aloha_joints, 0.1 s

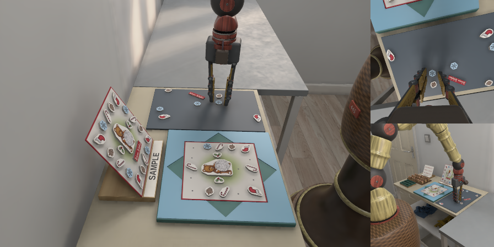R joints 1 28 38 84 1 32 -86, 606 -10 32, -1 1 -100, 99 -11 -1, 32. Torso joints 250. Camera 655 710 495, 6 -78 -63, -100 -8 0
[0.024, 0.481, 0.658, 1.459, 0.022, 0.550, -1.501, 0.24, 0.250]

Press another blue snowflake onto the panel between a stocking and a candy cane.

[0.022, 0.482, 0.665, 1.461, 0.015, 0.529, -1.493, 0.11, 0.250]
